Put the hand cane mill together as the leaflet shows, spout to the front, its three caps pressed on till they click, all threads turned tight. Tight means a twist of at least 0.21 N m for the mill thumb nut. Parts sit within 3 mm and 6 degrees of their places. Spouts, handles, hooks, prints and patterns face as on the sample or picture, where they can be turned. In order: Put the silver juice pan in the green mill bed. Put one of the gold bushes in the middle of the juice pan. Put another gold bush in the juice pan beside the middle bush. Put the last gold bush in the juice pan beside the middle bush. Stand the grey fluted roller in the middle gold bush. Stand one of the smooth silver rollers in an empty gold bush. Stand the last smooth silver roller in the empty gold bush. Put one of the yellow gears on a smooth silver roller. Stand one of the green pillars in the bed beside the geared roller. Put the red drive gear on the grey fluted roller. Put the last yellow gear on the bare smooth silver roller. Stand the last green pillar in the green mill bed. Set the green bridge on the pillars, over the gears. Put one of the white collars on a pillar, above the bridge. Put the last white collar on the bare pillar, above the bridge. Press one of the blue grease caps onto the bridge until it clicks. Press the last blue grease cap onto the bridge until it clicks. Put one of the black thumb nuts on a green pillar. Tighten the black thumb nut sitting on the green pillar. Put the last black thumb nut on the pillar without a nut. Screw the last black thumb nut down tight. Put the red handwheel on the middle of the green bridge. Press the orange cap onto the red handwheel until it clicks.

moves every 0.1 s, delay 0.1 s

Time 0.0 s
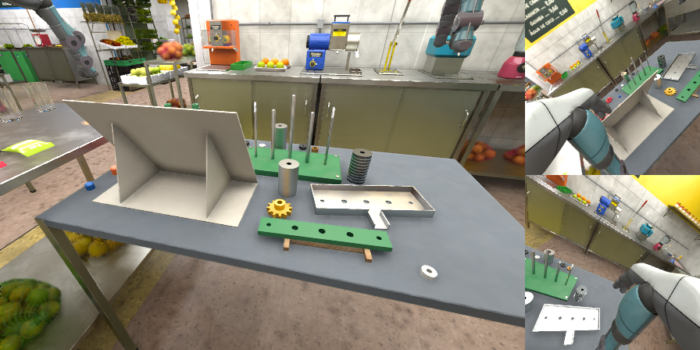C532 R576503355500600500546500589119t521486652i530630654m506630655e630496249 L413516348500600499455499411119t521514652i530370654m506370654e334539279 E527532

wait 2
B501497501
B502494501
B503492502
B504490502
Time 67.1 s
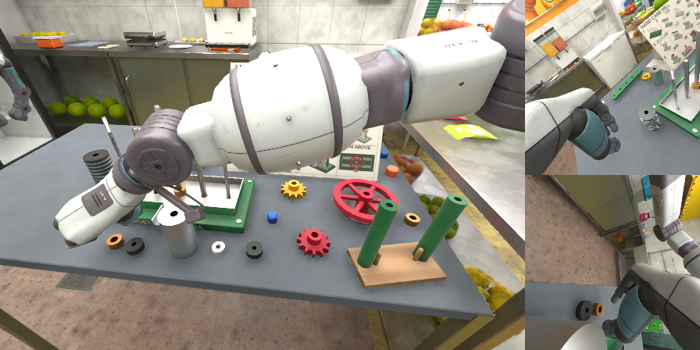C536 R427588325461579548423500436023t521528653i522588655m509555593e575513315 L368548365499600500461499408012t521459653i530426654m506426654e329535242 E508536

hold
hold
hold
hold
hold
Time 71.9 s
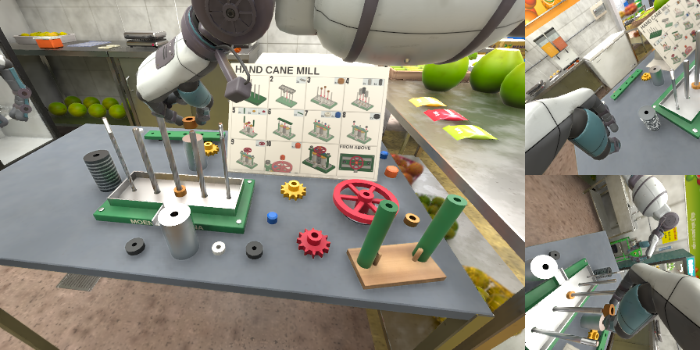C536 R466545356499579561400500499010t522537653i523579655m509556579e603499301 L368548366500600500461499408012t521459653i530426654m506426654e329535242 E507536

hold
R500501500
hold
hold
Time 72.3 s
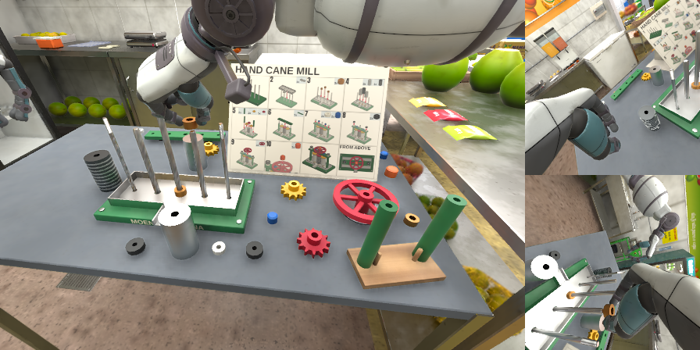C536 R466545356499579561400500499011t522536653i523579655m509556579e603499301 L368548366500600500461499408012t521459653i530426654m506426654e330535242 E507536

hold
hold
R500502500
R500504500
R500504501
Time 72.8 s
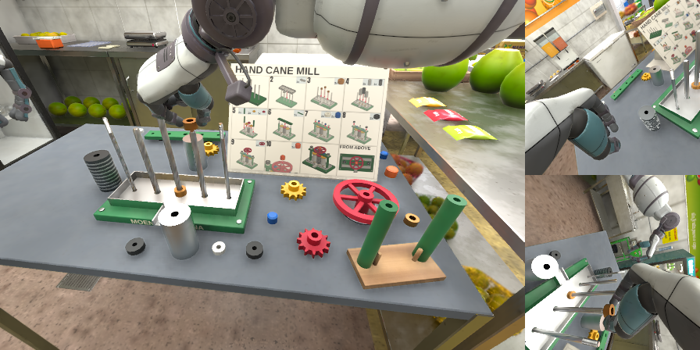C536 R466546356499579561400500499011t522536653i523579655m509556579e603500301 L368548366500600500461499408012t521459653i530426654m506426654e330535242 E507536

R500504501
R500504500
R500505500
R500504500
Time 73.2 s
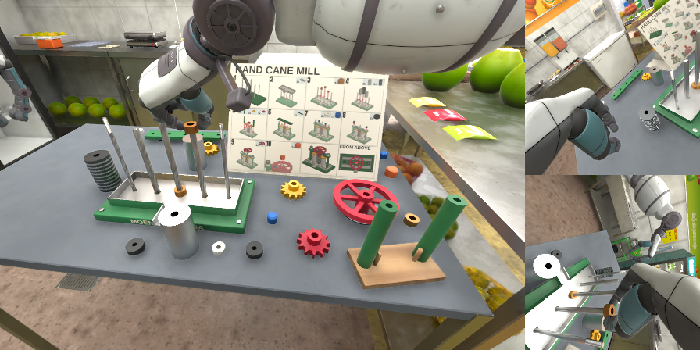C536 R466548356499579561400500499011t522536653i523579655m509556579e603501302 L368548366500600500461499408012t521459653i530426654m506426654e330535242 E507536

R500504500
hold
hold
hold
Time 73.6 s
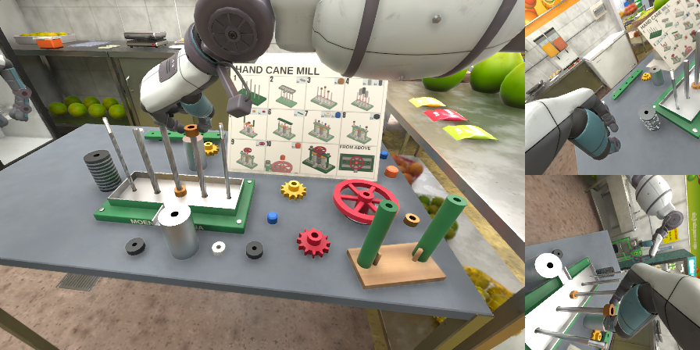C536 R466549356499579561400500499011t522536653i523579655m509556579e603502302 L368548366500600500461499408012t521459653i530426654m506426654e329535242 E507536

R500505500501500500500
R500511500502500500500
R500516500505500500500
R500518499508500500500
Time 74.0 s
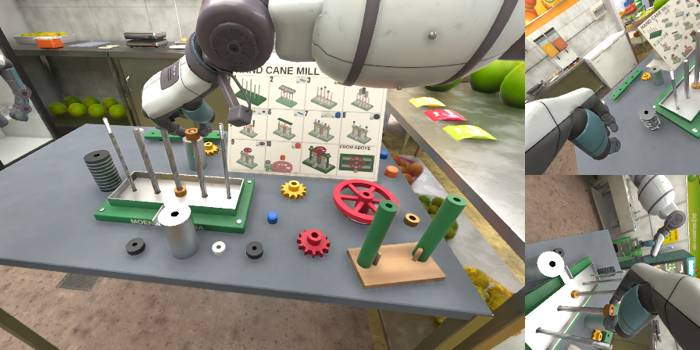C536 R466552356499577564400500499011t522536653i523578655m509556579e603504302 L368548366500600500461499408012t521459653i530426654m506426654e329535242 E507536

R500523498508500500500e502512503
R500526499505500500500e501514504
R500531500e500520506
R500533500e500523506 Le500500500
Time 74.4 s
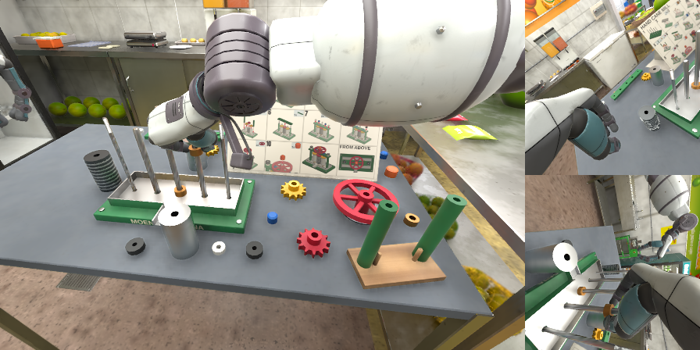C536 R466563356500572570400500499011t522536653i523578655m509556579e604510304 L368548366500600500461500408012t521459653i530426654m506426654e330535242 E507536

R500534501e500523506
R500533501e499525506
R500534500e501525505
R500534500e499526505
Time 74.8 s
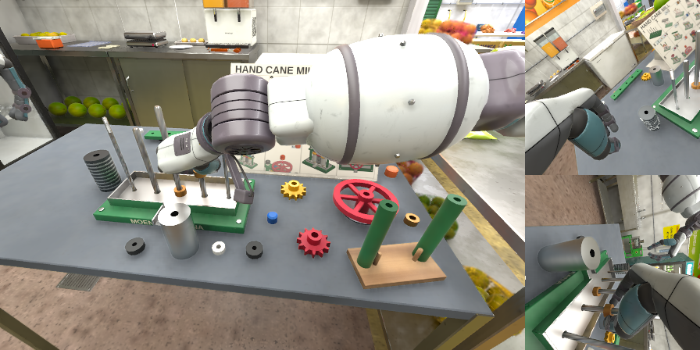C536 R466578356499572570400500499011t522536653i523578655m509556579e604521307 L368548366500600500461499408012t521459653i530426654m506426654e329535242 E507536

R500529500e499524504
R500525501t500507498e499520503
R500515501t500506499i501494499m500499501e500511501
R501509500t500507498i501493498e501507500
